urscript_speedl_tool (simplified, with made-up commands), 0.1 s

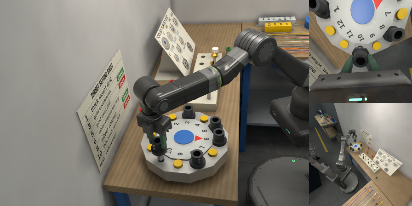R -86 729 737, 0 100 0, 82 0 -58, 41. Base. Camera 895, -8 60 80, 99 13 0

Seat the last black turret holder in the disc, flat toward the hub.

speedl(in_tool([0.000, 0.000, 0.000, 0.00, 0.00, 0.00]), a=5)
rq_move(195)
set_base([0.000, 0.000, 0.00])
